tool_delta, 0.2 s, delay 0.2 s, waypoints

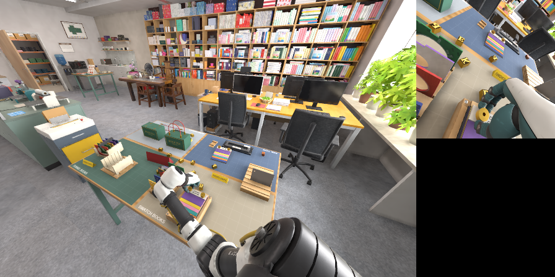R -97 636 492, 0 100 0, 55 0 83, 20, tips 16 28 125, 24 62 125, 7 64 125, -10 42 56, -22 41 51. Base. Head -46 32. Camera 712, 0 54 84, 100 0 0

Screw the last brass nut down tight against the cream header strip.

R500500500500501404514t499493500i500509500m500508500r500498506l501498505 B500500500 E501500
